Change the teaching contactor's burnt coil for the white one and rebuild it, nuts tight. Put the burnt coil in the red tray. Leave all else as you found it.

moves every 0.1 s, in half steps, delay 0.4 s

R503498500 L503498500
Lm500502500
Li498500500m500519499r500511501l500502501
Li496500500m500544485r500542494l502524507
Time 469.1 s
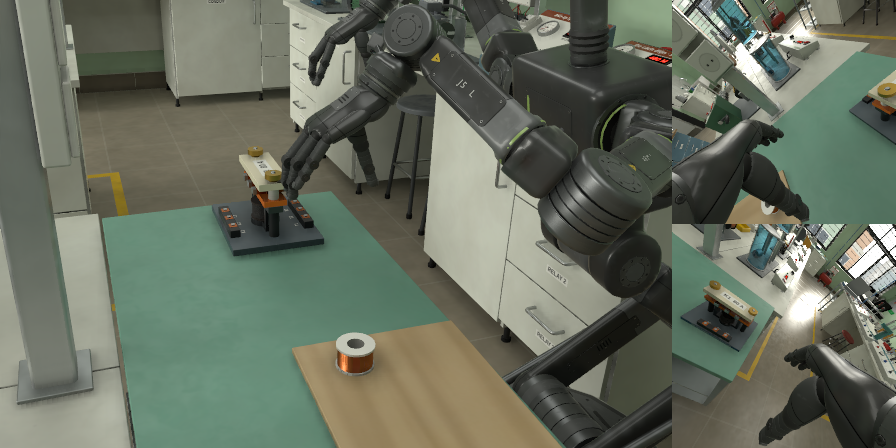C525 R505583604500600500403500475096t515488623i521606624m504606625r487607622l472604602e575535676 L499590479500600500597500526096t515512623i521394624m504394625r487393622l472396602e575578438

Li495500500m501555462r502563467l506554496
Lm502541456r503551448l507561468
Li498500500m502518469l504538454
Lm501504487l502511463
Lm501501494l500500484
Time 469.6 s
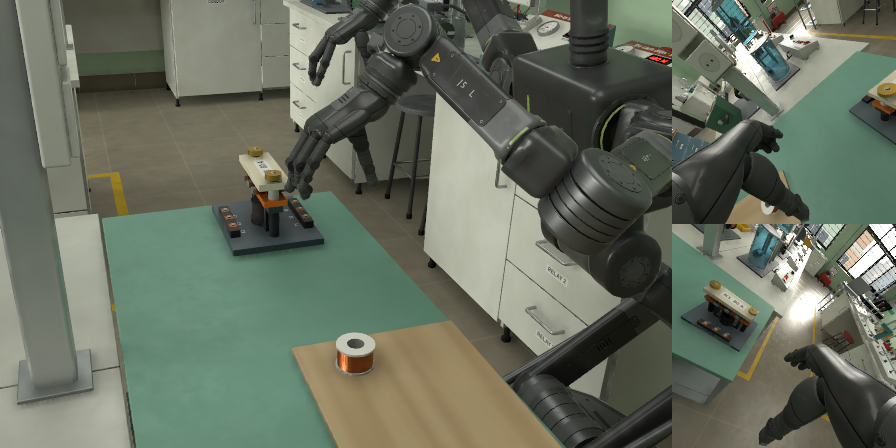C525 R505583605500600500403500475096t515488623i521606624m504606625r487607622l472604602e575535676 L500590479500600500597500526086t515512623i518395624m504427618r487422620l473410608e575578438

Lm500500495r500500495l501500494
Ll500500498 B503504494
Lr500499497 B511513480
B521525462
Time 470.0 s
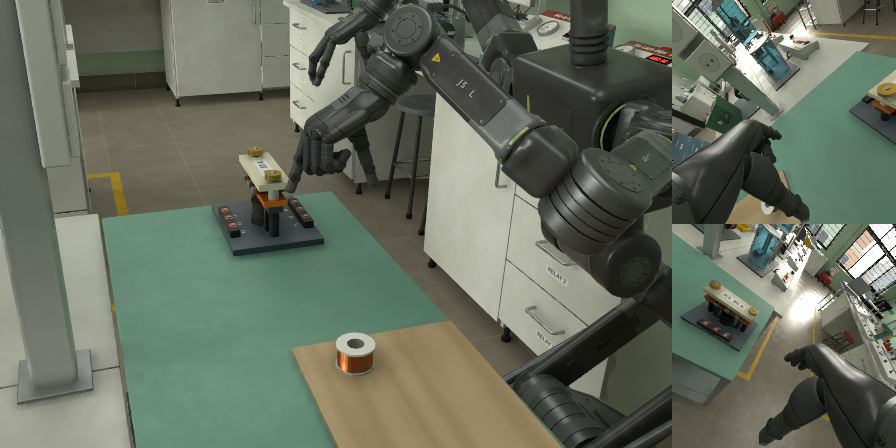C525 R505583605500600500403500475096t515488623i521606624m504606625r487607622l472604602e575536676 L500590479500600500597500526072t515512623i515395624m506456578r490460571l479461562e575578438

B529534448
B533539441
B532538443
B527532452
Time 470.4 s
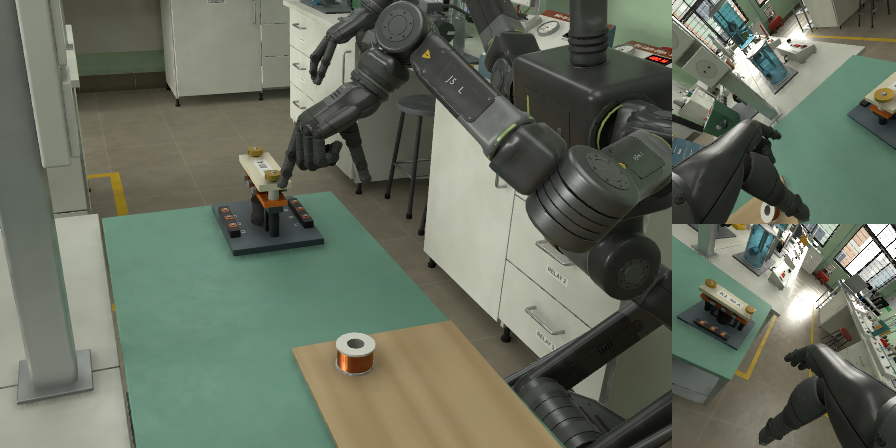C525 R506583606500600499402500479096t515488623i521606624m504606625r487607622l472604602e577535674 L495589481500600499598500522072t515512623i515395624m506456574r490460567l479461560e570578436

B519522465
B509510483
hold
hold
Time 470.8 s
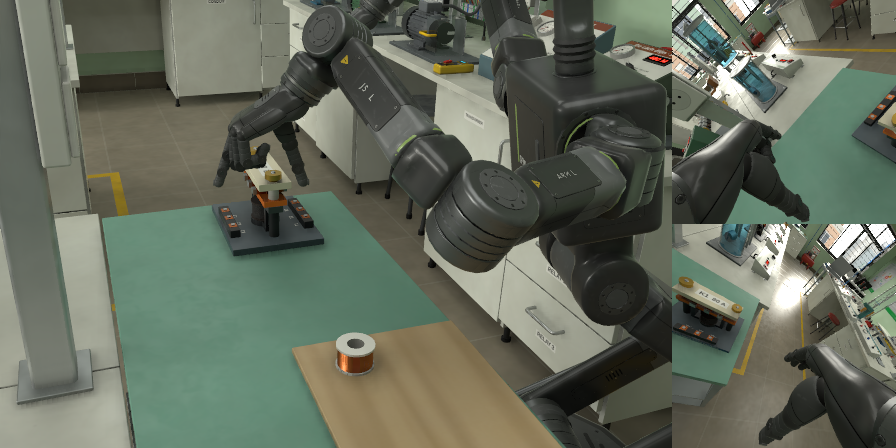C525 R503583604500600500400500497096t515488623i521606624m504606625r487607622l472604602e588536659 L470590484501600500600499503072t515512623i515394624m506456574r490459567l479461560e534578427

hold
hold
hold
hold
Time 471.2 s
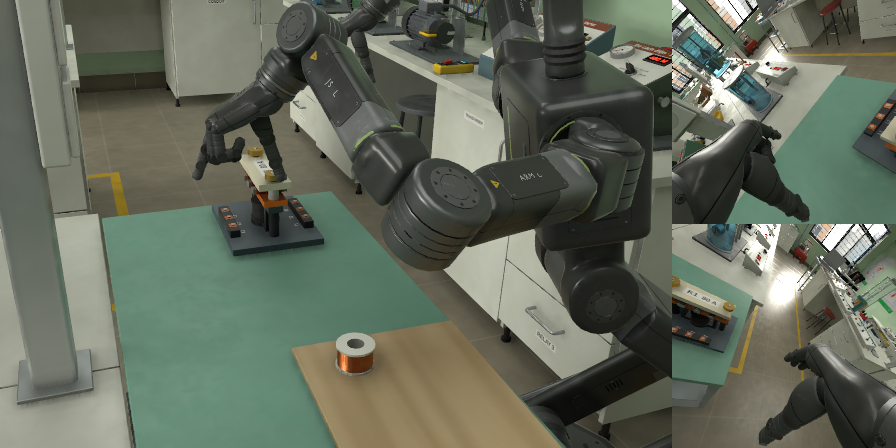C525 R504583606500600500400500500096t515488623i521606624m504606625r487607622l472604602e590536658 L467589487500600500600500500072t515512623i515394624m506456574r490459567l479461560e529577427

hold
hold
hold
hold
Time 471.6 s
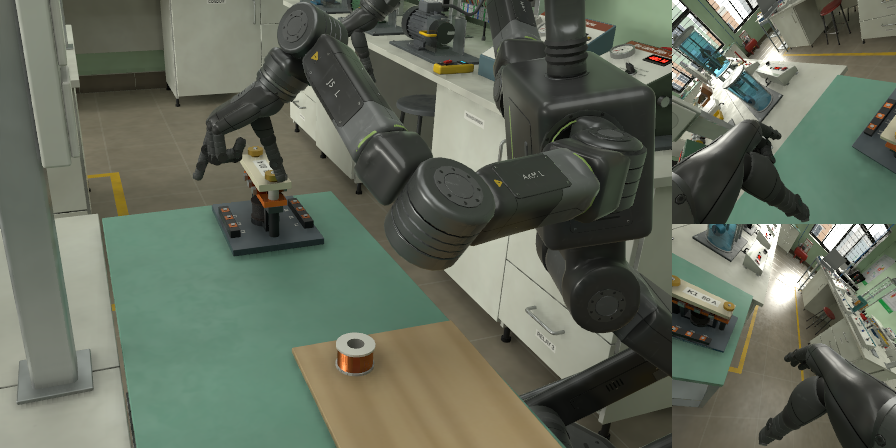C525 R504583606500600500400500500096t515488623i521606624m504606625r487607622l472604602e589535657 L466590486500600500600500500072t515512623i515394624m506456574r490459567l479461560e529578427

L501500511500506500500t500495501i500504501
L502502525500514500500t500490501i500510501
L501504548500524500500t500488501i500511501
L500506567500532500500t500487500i500513500
L500506577500536500500t500488500i500513500
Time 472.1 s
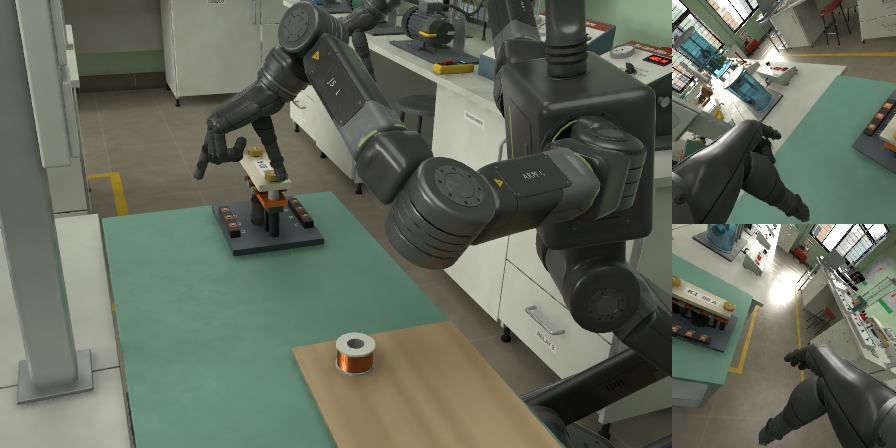C525 R504583606500600500400500500096t515488623i521606624m504606625r487607622l472604602e590535657 L467590486500600500600500500072t515512623i515394624m506456574r490459567l479461560e529578427

L500506577502538501500t500487500i500513500
L498506578502538501500t500486500i500513500
L500508577500538500500t500492500i500507500r500500499
L500508577500540500500t501475495i502524495m500500498r500500497l500499498e477502541
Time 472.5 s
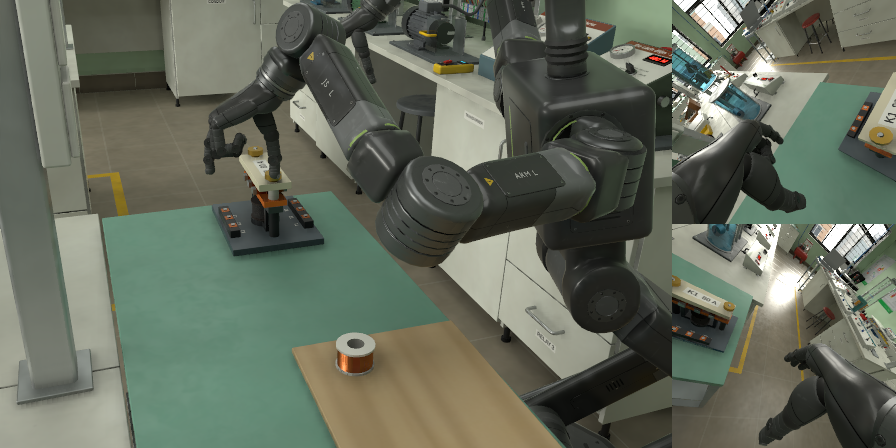C525 R504583606500600500400500500096t515488623i521606624m504606625r487607622l472604602e590535657 L466591496500600500599499484052t515499624i516407625m506456574r490459567l479461560e526579431

L500508577502538501500t499500500i500502500m500501500r500501500l501500500
L500506577502538501500t500499500i500502500m500500501
L500508577502538501500t499508502i498490502r500500501l500500501
L500508577502538501500t500503501i499496501
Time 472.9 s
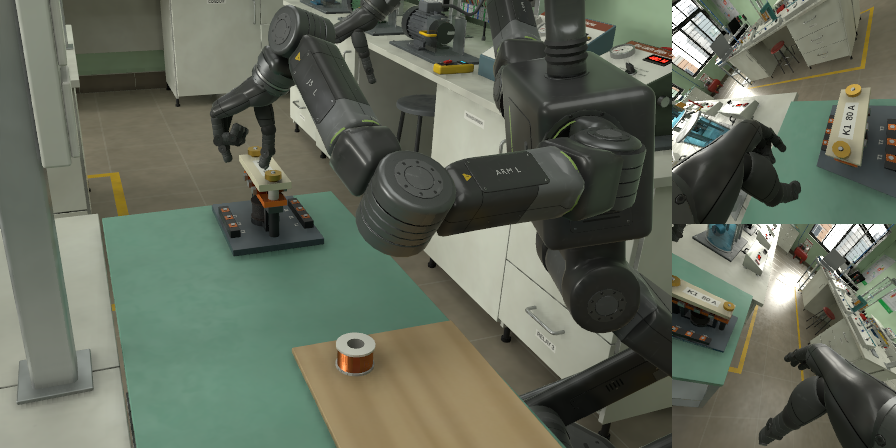C525 R504583606500600500400500500096t515488623i521606624m504606625r487607622l472604602e590536657 L466593514501600499589499454028t515483624i516424625m506456574r490459566l479461560e519580442

L500506577500538500500
L500506577501538498500
L500506577502538501500
L499508574502538501500
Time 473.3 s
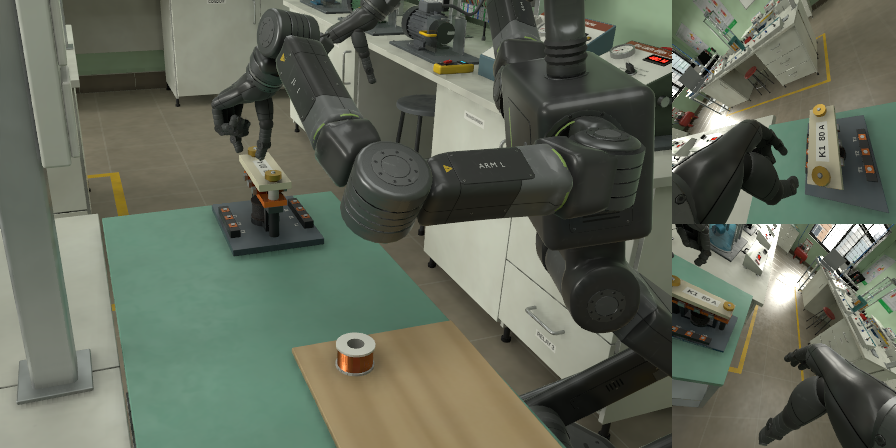C525 R504583606500600500400500500096t515488623i521606624m504606625r487607622l472604602e590536657 L465595529500600499575500434021t515479624i516429625m506456574r490460566l479461560e516581450

L501506569502536501500
L499504552502528501500
L500502534502518501500
L501500514
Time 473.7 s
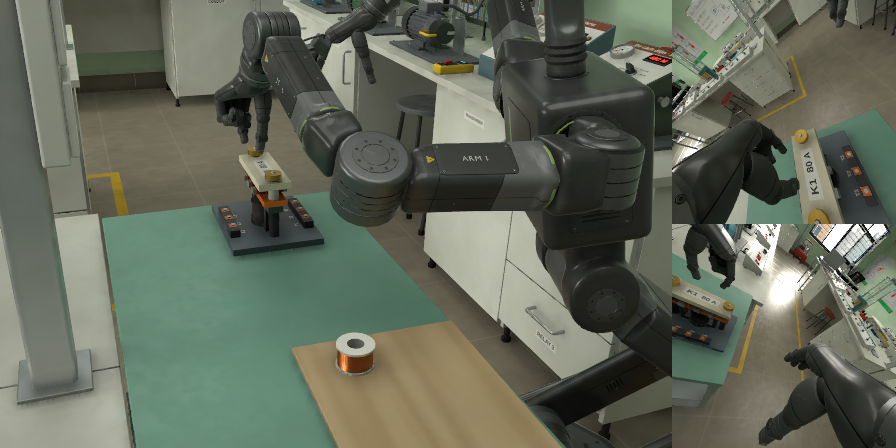C525 R504583606500600500400500500096t515488623i521606624m504606625r487607622l472604602e590536657 L465597546500600499554499416025t515481625i515426626m506456575r490460566l478461560e512582464

L503498503
hold
L503498497500500500500
hold
